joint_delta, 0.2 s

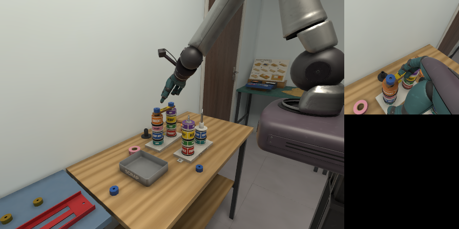R joints -3 26 9 120 74 -28 -8, 564 35 1082, 41 27 -87, 56 -83 1, 68, tips 15 5 124, 24 88 126, 6 89 125, -10 40 66, -21 39 60. Torso joints 816. Base. Camera 61 599 1283, 59 -73 -35, -78 -63 0

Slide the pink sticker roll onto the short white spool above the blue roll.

R437549524401664433397500t500500500i500500500m500500500r500500500l500500500 B500500500
